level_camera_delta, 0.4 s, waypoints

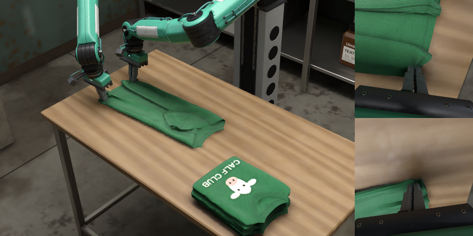R -333 1158 1650, 11 99 13, -74 0 67, 2. L -230 1158 1768, -12 99 -12, -74 0 67, 3. Base. Camera 1177, -3 61 79, 100 5 0

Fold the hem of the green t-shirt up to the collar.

R508471493503500502498 L508471492502500502498
